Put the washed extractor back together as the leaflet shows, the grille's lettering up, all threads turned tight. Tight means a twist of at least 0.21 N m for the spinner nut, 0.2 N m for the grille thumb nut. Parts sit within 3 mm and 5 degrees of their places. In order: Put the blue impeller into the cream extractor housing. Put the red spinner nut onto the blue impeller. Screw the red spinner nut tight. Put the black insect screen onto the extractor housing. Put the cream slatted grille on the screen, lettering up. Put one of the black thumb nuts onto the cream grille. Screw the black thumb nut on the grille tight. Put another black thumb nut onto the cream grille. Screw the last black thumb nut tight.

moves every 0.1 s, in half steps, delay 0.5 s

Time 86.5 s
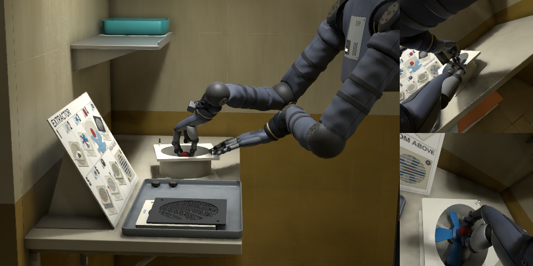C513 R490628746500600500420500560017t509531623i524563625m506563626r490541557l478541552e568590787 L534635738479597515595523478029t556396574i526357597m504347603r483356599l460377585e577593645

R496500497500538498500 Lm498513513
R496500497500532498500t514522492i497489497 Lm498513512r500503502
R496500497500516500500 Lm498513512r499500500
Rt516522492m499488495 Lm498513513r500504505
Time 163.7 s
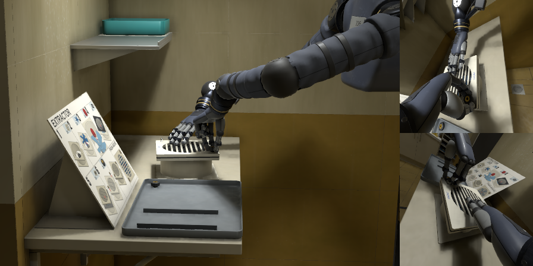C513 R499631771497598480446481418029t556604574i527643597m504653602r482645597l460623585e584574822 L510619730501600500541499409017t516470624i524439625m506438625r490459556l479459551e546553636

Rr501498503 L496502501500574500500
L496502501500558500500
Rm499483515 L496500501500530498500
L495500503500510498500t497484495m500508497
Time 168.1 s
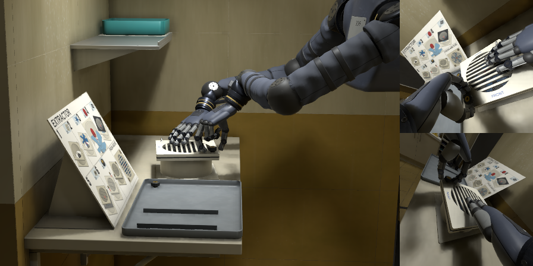C513 R499631771497598480446481418030t556604574i527643597m504654601r482645595l460623585e584574822 L510619730499600500597500526037t514479624i524428625m506427626r490460566l478461559e553569658

Rr500497504 Lt500496500i500506500m500501499
Rm498483515 Lt500501500i500506500
Lt500499500i500501500m500503499
Lt500493498i499503498m500506498r500499499l501500499
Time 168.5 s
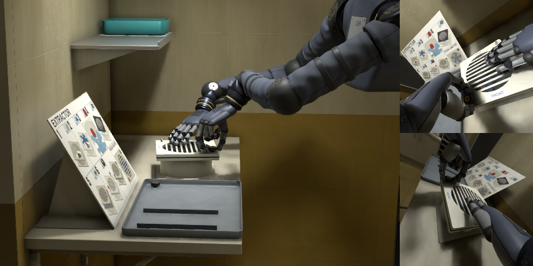C513 R499631771498598480446482418030t556604574i527643597m504654601r482646596l460623585e584574822 L510619730500600500597500525024t515474624i524435626m506435626r490460566l478461559e553569658

Lt501489497i499504498m500507498r500500497l501500497
Lt501488497i499505498m500507498
Rm498484515 L498502502500504500500t501488497i499506498r500500497
L498502502500526500500m500508497r500500497l500500498
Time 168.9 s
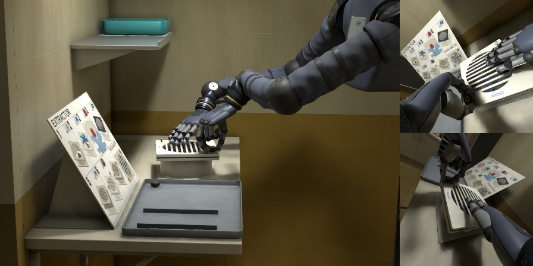C513 R498631771497598479446481418029t556604574i527643597m504653602r482645597l460623585e584574822 L510619730500600500597500525020t515473624i524439626m506436625r490460566l478461559e553569658

Rr501498502 L498502500500552498500r500500497l500500498e487486451
L498502500500578498500t500487497r500500497l500499498
L498502500500596500500i499506498r500500497l501499498
L498502500500604500500t500485496i498507498m499508497l500499498e485460424
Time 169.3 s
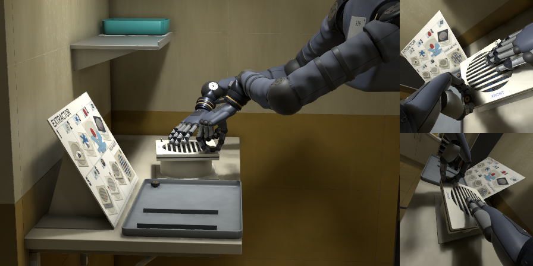C513 R498631771497598479446481418029t556604574i527643597m504653602r482645598l460623585e584574822 L510619730500600500597500525018t515471624i524440625m506437626r490460563l479461557e553569657

L498502500500604498500t500483495m499509497r500499498l500499498
L498502500500594498500l500499498
Rm498484514 L498502500502582498500t499484495i499508497r499499498
L496502499502574498500r499499499l500499499
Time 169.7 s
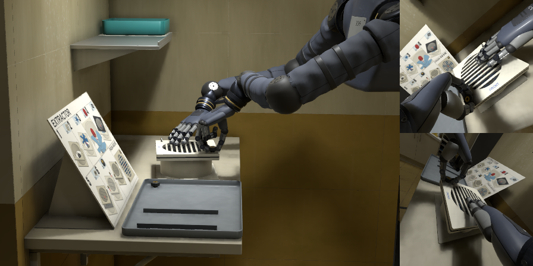C513 R498631771497598479446481418029t556604574i527643597m504653602r483645597l460623585e584574822 L510619730500600500598500481017t516471624i524440625m507438625r490460560l479460554e551565644

Rr500498503 L496502499500570498500
L496502499500568500500
L496502499500570500500t498484495r500498499
Rr500499502 L496502499500576498500
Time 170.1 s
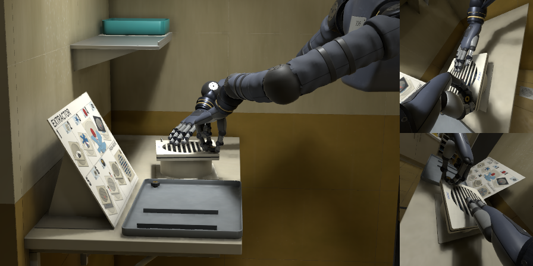C513 R498631771497598479446481418029t556604574i527643597m504653602r483645597l460623585e584574822 L510619730500600499561499421017t517471624i523440625m506438626r491459558l479459552e547555636

Rm499485514r500498503 L496502501500582498500
Rr500496504 L496502501500580498500
Rr500498502 L496502501500574498500
Rr500496504 L496502501500554498500
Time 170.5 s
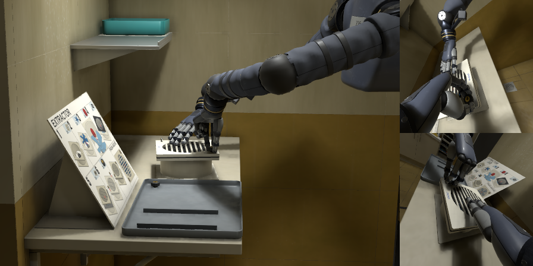C513 R498631771497598479446481418029t556604574i527643597m504653602r482645598l460623585e584574822 L510619730500600499515499401017t517471624i524440625m506438626r490459557l478458551e546554639

Rr500498501 L496500501500526500500
Rr500499501
Rr500498501 Lt497485495
Rr500498502
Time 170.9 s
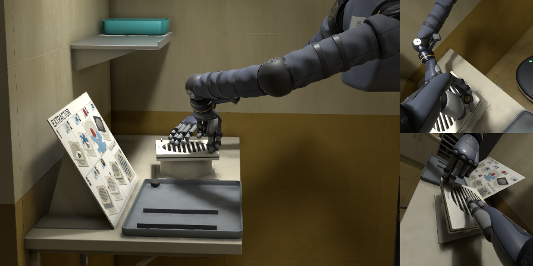C513 R498631771497598480446481418029t556604574i527643597m504653602r482645598l460623585e584574822 L510619730500600500458500409017t517471624i524440625m506438626r490457556l478458551e546555654

L496502501498498500500t498492498i499504499m500505498
Rr500497503 L496502501498494500500t501500500i500500501m500501500
L496500501500482498500t500501500i500498500m500498500e496496479
L496496501500468498500t500502500i500497500m500497500
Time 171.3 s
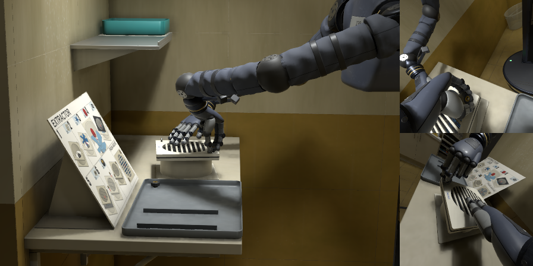C513 R498631771497598480446481418029t556604574i527643597m504653602r482645597l460623585e584574822 L510619730500600500443500418017t517471624i524440625m506438626r490457556l478458551e546555658

Rr501497504 L496494499500448500500t500503500i500496499m500496500
L498496500500426500500t499508500i500491500m500491500r500501502l500501501
Rm498485515r500497504 L498500500500418500500t499506500i499490499r500503503l501502505
Rr500498503 L500500500500422500500t498503500i499494500m500495499r500501505l500501503e497476444
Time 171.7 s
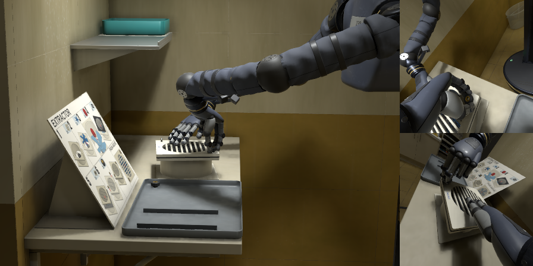C513 R498631771497598480446481418029t556604574i527643597m504653602r482644597l460623585e584574822 L510619730500600500448500415020t517472624i524438626m506437626r490457556l478458551e546555656

L500500500500428498500r500501503l501502506e498478461
Rm498484515r500498502 L500502502500430498500r500500502
Rm498483515r500498502 L500504502500432498500r500499504
L498502502500430500500r500499504l500500502
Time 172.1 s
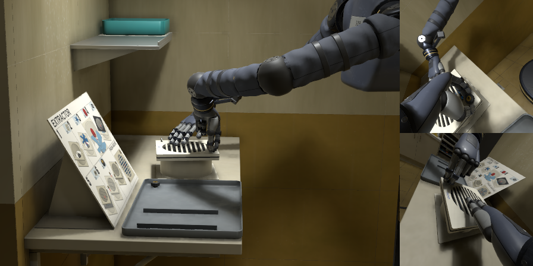C513 R498631771497598479446481418029t556604574i527643597m505653602r483645597l460623585e584574822 L510618730500600499486499401031t517477624i524431625m506431626r490458557l478458552e546555645

Rm498484515r499498502 L498502500500422500500
Rm498485513 L496500501502414500500r500501502
L496500501500410500500
Rm498486513 L496500501498408500500
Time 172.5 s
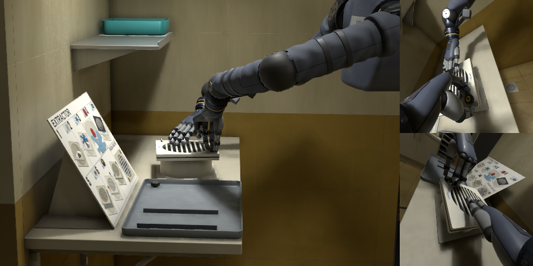C513 R498631771497598479446481418029t556604574i527643597m504653602r483645597l460623585e584574822 L510618730501600500544499410036t515479624i523428625m506428625r490459562l479461558e546550635

Rm498485514 L498502502498408500500r500501501
L498506502498410500500
L498510502498424500500e510522571
L498510500498442500500e509512557
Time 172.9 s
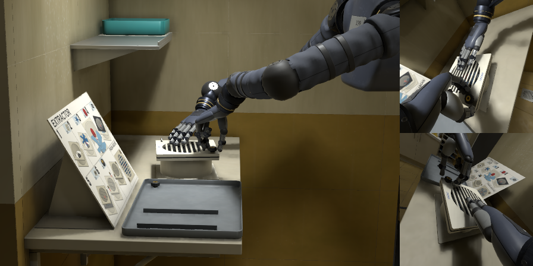C513 R498631771497598479446481418029t556604574i527643597m504653602r482645597l460623585e584574822 L510618730501600501587500451036t515479624i523428625m506428625r490459565l479461559e548558639

Rm499485514 L498508500498468500500
Rr500498503 L500504500
L500502500498498500500
hold
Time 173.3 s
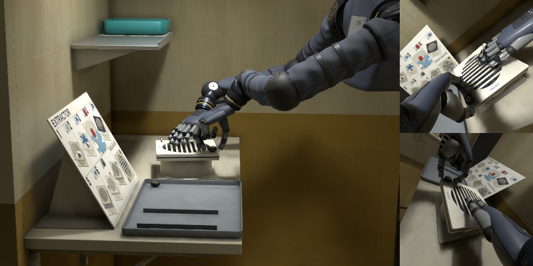C513 R499631771497598480446481418030t556604574i527643597m504654602r482645597l460623585e584574822 L510618730500600502599500512036t515479624i523428625m506428625r490460566l479461559e551565653

Rr500499502
Rr500499501 Lt500495500i500505500m500505500
Rm498484514r500498502
Lt500495500m500505500
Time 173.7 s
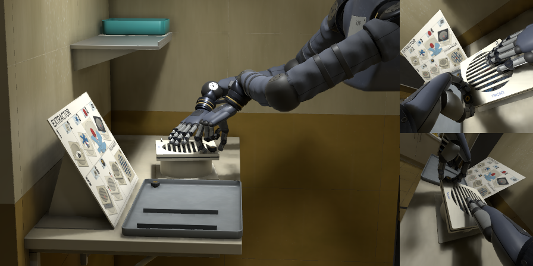C513 R499631771497598480446481418030t556604574i527643597m504654602r482645597l460623585e584574822 L510619730500600501597500526036t515479624i523428625m506428625r490460566l479461559e552566657

Rm498485514r500498503 Lt500496500i500505500m500505500
Rm498485514r500499501 Lt500496500m500505500
Lt500496500i500505500m500505500
Rm498485514r499499500 Lt500498500i500505500m500505500
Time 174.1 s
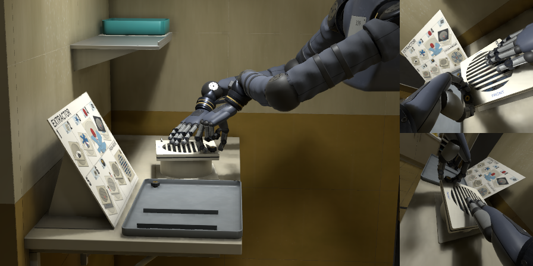C513 R498631771497598479446481418029t556604574i527643597m504653602r483645598l460623585e584574822 L510619730500600500597500526029t515475624i523431625m506431625r490460566l479461559e552566657

Lt500499500i500501500m500501500
Rr500498501 Lt500492498i500503499m500503498r500500499l500500499
Lt501485496i499505498m500506497r500500497l500500497
Rr500497503 L498502502500506500500t501482494i499508497m500508496l501500497
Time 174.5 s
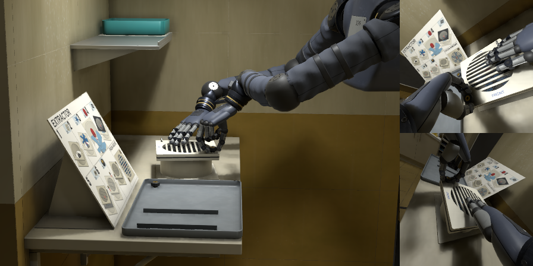C513 R498631771497598479446481418029t556604574i527643597m504653602r483645597l460623585e584574822 L510619730500600500597500526021t515472625i524436625m506436626r490460566l479461559e552566657

Rr500497503 L496502501500530500500r500500497
L496502501500556500500t501483495i499508498m500509497r500500497l501499498
L496500499500580500500r500500497l501499498e484474427
L498502500500598498500r500500497l500500498
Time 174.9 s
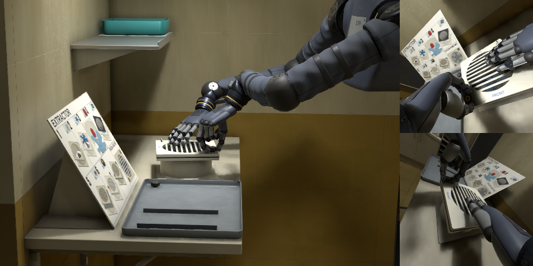C513 R498631771497598480446481418030t556604574i527643597m504654602r482645596l460623585e584574822 L510619730500600500597500526019t515470624i524437625m506437625r490460565l478461558e552566657

Rm499484515 L498502502500606498500r500500497l500500498
L498502502500604498500e485452444
L500502502502590498500r500499497l500499498
L500502502502578498500
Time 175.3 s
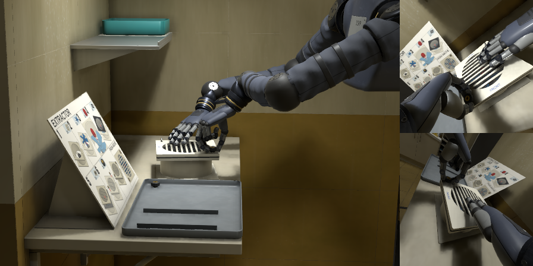C513 R499631771497598480446481418030t556604574i527643597m504654602r482644597l460623585e584574822 L510619730500600500599500489017t515470624i524438625m507437625r490460561l479460555e550564648

Rr500498503 L500502500502570498500
L498502500500566500500r499499499l500499499
L498502502500566500500
Rr500498503 L498502502500566500500
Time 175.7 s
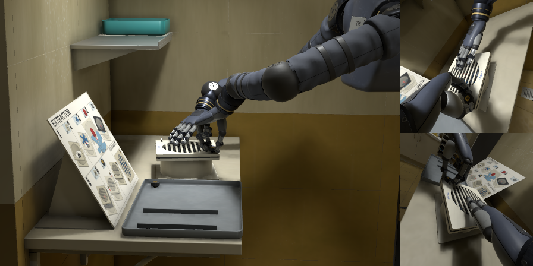C513 R498631771497598480446481418029t556604574i527643597m504653602r482644597l460623585e584574822 L510619730500600499567499425017t515470624i524438625m507437625r490460559l479460553e547554636

L498502502500572500500r500498499
Rr500499502 L498502502500580500500
L500502502500580498500
Rm498485514r500499501 L500502502500574498500
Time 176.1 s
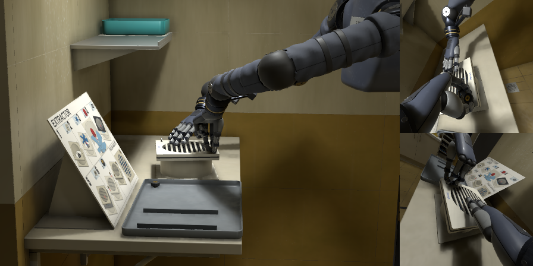C513 R498631771497598479446481418029t556604574i527643597m504653602r482645597l460623585e584574823 L510619730500600499522499403017t515470624i524438625m507437625r490459557l478458551e545550637

Rr500497504 L500502502500558500500
L500502502500532500500
Rr500498502
hold
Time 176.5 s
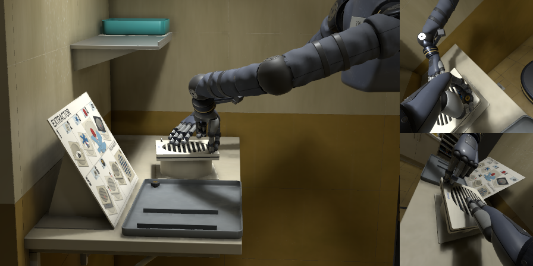C513 R498631771497598479446481418029t556604574i527643597m505653602r482645597l460623585e584574823 L510619730500600500468500405017t515470624i524438625m507437625r490457556l478458551e546555648

Rr500496504
Rr499499501 L498502500500498502500t501489497i499504499m499505498
Rr499498501 L498502500500494502500t500498500i500501500m500501500
L498500500500486500500t500501500i500499500m500499500
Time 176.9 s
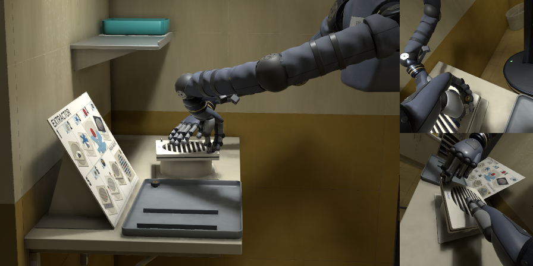C513 R498631771497598479446481418029t556604574i527643597m505653602r483645598l460623585e584574823 L510619730501600500444501417017t515470624i524438625m507438625r490457556l478458551e546554658

Rr500498502 L498496500498472500500t500502500i500497500m501497500
Rr500497503 L498496500498454500500t501503500i500496500m500496500
Rm498484514 L496496499500432502500t501505500i500493500m500493500r500501501l500501501e499494424
L496498499500420502500t500507500i500493500m500493500r500500503l500502504
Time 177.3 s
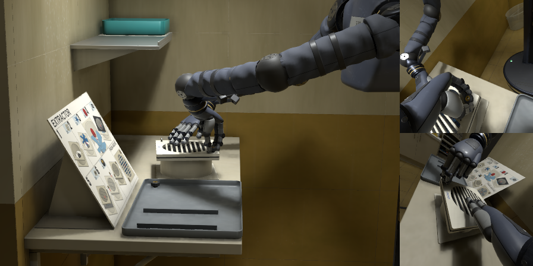C513 R498631771497598479446481418029t556604574i527643597m504653602r482645597l460623585e584574823 L510619730500600500445500416018t515471625i524438626m506438625r490457556l478458551e546554657

Rr500497503 L498498500500422500500t500505500r500501504l500501503
Rr500497503 L500502502502428498500t500502500r500502507l501501505
L500502502502430500500l501501504
L500502502500432500500r500501505l501501504e502496482
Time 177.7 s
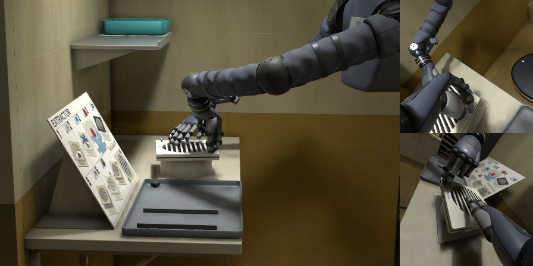C513 R498631771497598479446481418029t556604574i527643597m504653602r482644597l460623585e584574822 L510618730500600499475499403026t515474625i524433626m507433626r490457556l478458551e546554646

Rm499485514r501498503 L498500502500432498500r500500502
L498502502500424498500r500500502l500500502
Rr501498504 L496500501500416500500l500500501
Rr500498503 L498502502500412502500
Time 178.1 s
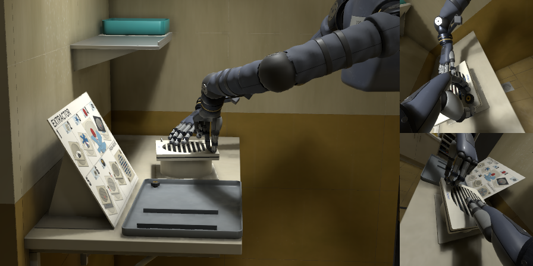C513 R498631771497598479446481418029t556604574i527643597m504653602r482644597l460623585e584574822 L510618730500600500530499404036t515479625i524428626m507428626r490460563l479461557e545550636

Rr500498502 L496502501500410502500
Rr500495506 L496502501500408500500e510532563
Rr500499501 L498504502498408500500
Rm498486513 L498506502498420500500
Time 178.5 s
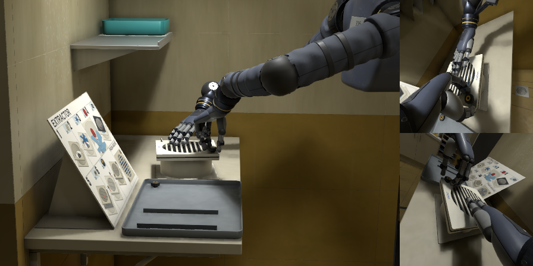C513 R498631771497598480446481418029t556604574i527643597m505653602r483645597l460623585e584574822 L510618730501600500575499434036t515479625i524428626m507428626r490460566l479461560e547555636

Rr500499500 L500510502498436500500
Rm498486513r500498502 L498510500498460500500
Rr499499501
hold
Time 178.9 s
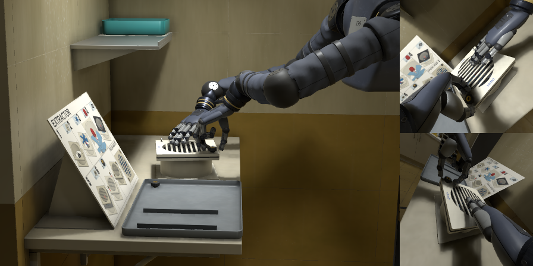C513 R498631771497598480446481418029t556604574i527643597m505652603r483644599l460623585e584574822 L510618730500600502600500495036t515479625i524428626m507428626r490460566l479461560e550563648

Rr500498502
Rr500498502 Lt500496500i500503500m500503500
Lt500493500i500506500m500506500
hold
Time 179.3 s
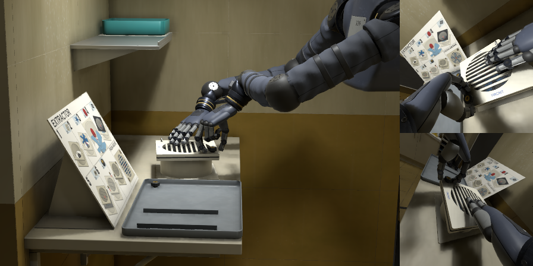C513 R498631771497598479446481418029t556604574i527643597m505653602r483645597l460623585e584574822 L510619730499600501597500526036t515479625i524428626m507428626r490460566l479461560e552567657

Lt500494500i499506500m500506500
Lt500494500i499506500m500506500
Li500506500m500506500
Lt500497499i500502499m500502499
Lt500490497i499504498m499504498r500500499l500500499
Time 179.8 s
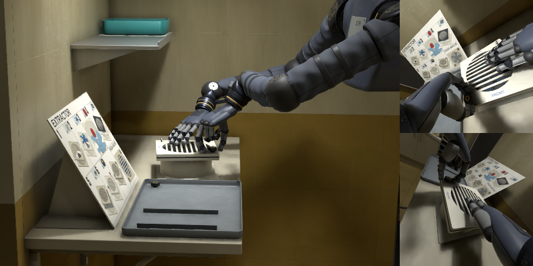C513 R498631771497598479446481418029t556604574i527643597m504653602r482645597l460623585e584574822 L510619730499600501597500526027t515474625i524432626m507432626r490460566l479461560e552567657

Lt501484495i499507498m499507497r500500497l501500497
Lt501481493i499509497m499508496
Rr500498503 L498500500t502482494m500508496r500500497
L498500500500520500500t502482494i498509497m500509496r500500497l501500497e492488480
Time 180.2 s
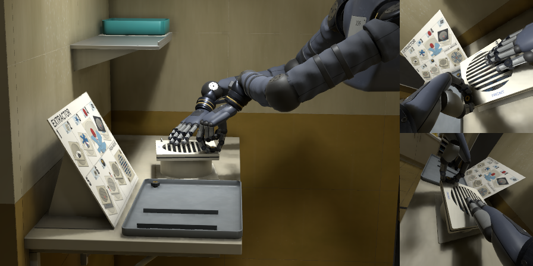C513 R498631771497598479446481418029t556604574i527643597m504653602r482645597l460623585e584574822 L510619730499600501597500526020t515471625i524437626m507436626r490460566l479461560e552567657

L496500501500548500500m500508497
Rr500497503 L496500501500574500500r500500497
L498500500500594498500r500500497l500500498e485470424
L498500502500604498500
Rr500498502 L498500502500604500500e486454438
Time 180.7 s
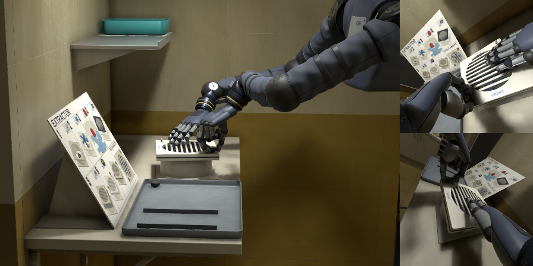C513 R498631771497598479446481418030t556604574i527643597m504654602r482645597l460623585e584574822 L510619730500600501597500524017t515469624i525437625m506437625r490460563l479461557e551566655

L500502502502594500500t500482494r500499498l500499499
L500502502502580498500
L500502500500572498500
L498502502500568498500t501483495r499499499l500499499
